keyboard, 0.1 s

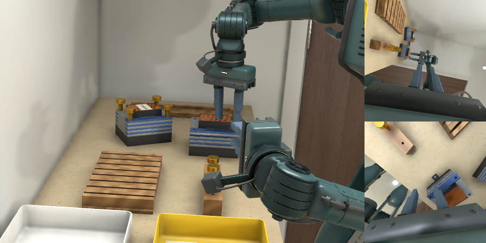R 126 431 1334, 3 100 0, -83 3 55, 37. L 108 333 930, -23 -1 97, -1 -100 -1, 17. Base. Camera 553, 2 32 95, 100 -5 0

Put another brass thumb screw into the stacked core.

R> a3 f1 s11 q12
